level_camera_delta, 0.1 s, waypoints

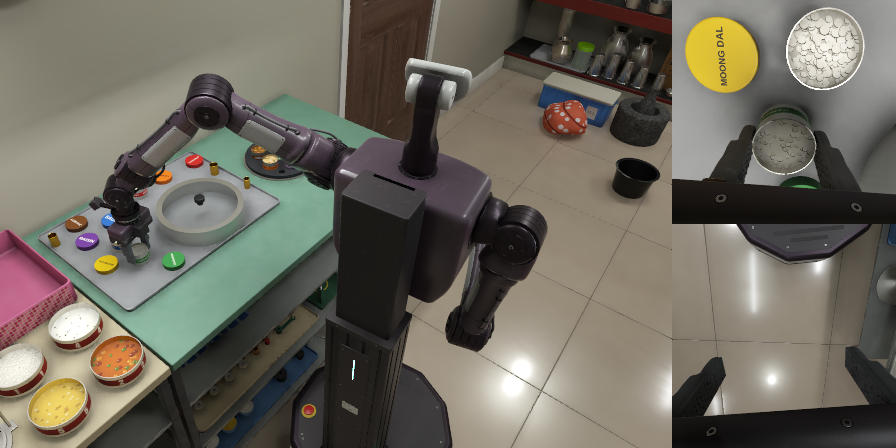R 425 1119 1096, 0 100 0, -86 0 51, 110. L -496 1014 995, 0 100 0, 38 0 92, 51. Base. Camera 1851, 2 67 74, 100 -3 0

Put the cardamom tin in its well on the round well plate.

R500500501 L500500500500501500492 B500500500
